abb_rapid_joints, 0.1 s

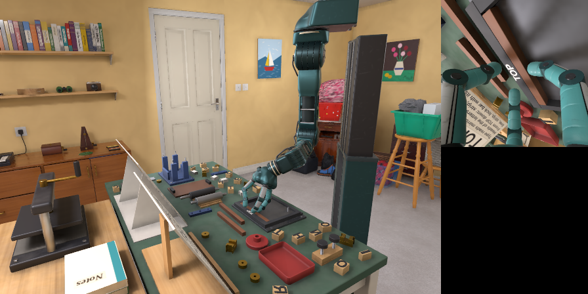R joints -78 -17 109 -58 -77 -70, 266 250 41, 36 35 -87, -92 31 -25, 43, tips 0 -30 153, 26 15 153, -26 15 153. Torso joints 792. Base. Camera 136 1169 526, 25 -93 -26, -97 -26 -3
MoveAbsJ [-78.3,-17.3,109.1,-58.4,-76.9,-69.9], vmax, fine, tool0;
g_MoveTo 43.0;
Set_thumb [0.0,-29.6,152.8];
Set_index [25.7,14.8,152.7];
Set_middle [-26.1,15.1,153.0];
Set_torso [792.0];
Set_base [0.0,0.0,0.0];

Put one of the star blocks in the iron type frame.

MoveAbsJ [-78.2,-17.4,111.4,-58.0,-78.0,-71.8], vmax, fine, tool0;
Set_index [25.5,14.4,152.6];
Set_middle [-25.8,15.2,153.0];
